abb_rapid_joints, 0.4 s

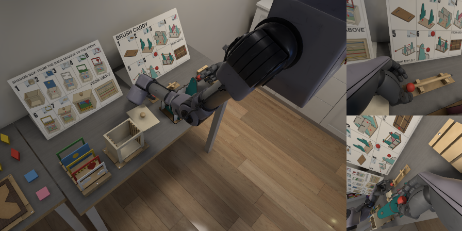R joints -10 5 98 64 -65 59, 399 -95 960, 4 100 0, 60 -2 -80, 16, tips 15 32 123, 22 64 125, 5 61 125, -12 43 56, -28 40 51. L joints 19 -3 58 37 -51 -3, 540 111 860, -16 -61 -78, -98 3 17, 38, tips 15 -20 125, 23 -73 125, 5 -73 126, -11 -40 67, -27 -37 59. Torso joints 729. Base. Camera -137 674 1828, 41 -46 -79, -70 -72 5
T_ROB_R: MoveAbsJ [-10.0,5.4,98.1,64.4,-65.2,59.1], vmax, fine, tool0;
T_ROB_R: g_MoveTo 15.7;
T_ROB_R: Set_thumb [14.7,31.7,123.5];
T_ROB_R: Set_index [21.9,63.6,125.1];
T_ROB_R: Set_middle [5.0,61.1,124.9];
T_ROB_R: Set_ring [-11.8,42.6,55.5];
T_ROB_R: Set_little [-27.7,39.9,50.5];
T_ROB_L: MoveAbsJ [18.9,-2.8,58.4,36.7,-51.2,-2.5], vmax, fine, tool0;
T_ROB_L: g_MoveTo 38.0;
T_ROB_L: Set_thumb [15.0,-20.3,124.9];
T_ROB_L: Set_index [22.8,-73.2,125.4];
T_ROB_L: Set_middle [5.0,-73.4,125.8];
T_ROB_L: Set_ring [-11.3,-39.8,66.5];
T_ROB_L: Set_little [-27.0,-37.4,59.5];
Set_torso [729.4];
Set_base [0.0,0.0,0.0];

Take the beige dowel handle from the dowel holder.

T_ROB_R: g_MoveTo 0.3;
T_ROB_R: Set_thumb [16.7,46.7,118.5];
T_ROB_R: Set_index [20.9,53.6,122.1];
T_ROB_R: Set_middle [5.0,54.2,121.9];
T_ROB_R: Set_ring [-11.6,42.4,56.0];
T_ROB_R: Set_little [-27.5,40.0,50.5];
T_ROB_L: MoveAbsJ [19.7,-3.8,54.4,37.0,-48.2,-4.3], vmax, fine, tool0;
T_ROB_L: g_MoveTo 37.5;
T_ROB_L: Set_thumb [15.2,-20.7,124.5];
T_ROB_L: Set_index [23.3,-73.3,125.5];
T_ROB_L: Set_middle [5.0,-73.3,125.8];
T_ROB_L: Set_ring [-11.2,-39.8,66.2];
T_ROB_L: Set_little [-26.6,-37.3,59.7];
Set_base [0.0,0.1,0.0];
